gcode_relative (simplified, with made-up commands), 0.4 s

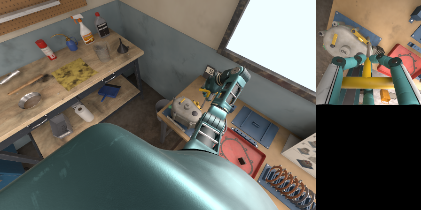R 599 160 251, 0 0 -100, 2 -100 0, 7, tips 0 -14 150, 9 5 149, -10 6 149. Base. Camera 78 49 889, 36 37 -86, 72 -69 0

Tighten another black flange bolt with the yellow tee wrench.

G91 G1 X0.7 Y0.4 Z34.5 A0.0 B0.0 C0.0 S27.3
M100 (thumb) 0.0 2.0 -2.0
M100 (index) -2.1 -1.1 -3.1
M100 (middle) 2.1 -1.1 -2.9
